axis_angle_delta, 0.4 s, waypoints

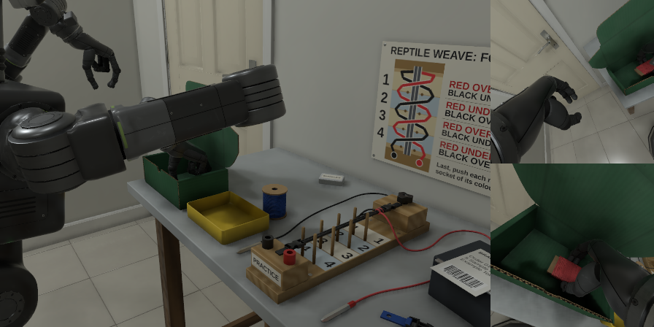R 451 -39 32, 3 12 -99, 97 -23 0, 46, tips 16 14 125, 24 75 126, 6 75 125, -10 43 56, -22 42 51. L 406 245 261, 0 0 -100, -98 17 0, 28, tips 15 -26 124, 23 -69 125, 7 -69 126, -10 -40 66, -22 -39 60. Base. Camera -178 -810 440, 69 63 -34, 67 -74 -1

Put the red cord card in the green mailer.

right position: 0.0 0.0 0.0; gripper: 5.6; thumb: 0.0 -0.6 0.0; index: 0.0 0.5 0.0; middle: 0.0 0.6 0.0; ring: 0.0 0.0 0.0; little: 0.0 0.0 0.0
left position: 0.0 0.0 0.0; rotation: 0.77 -0.64 0.02 0.1; gripper: 2.8; thumb: 0.0 0.0 0.0; index: 0.0 0.0 0.0; middle: 0.0 0.0 0.0; ring: 0.0 0.0 0.0; little: 0.1 0.0 0.0
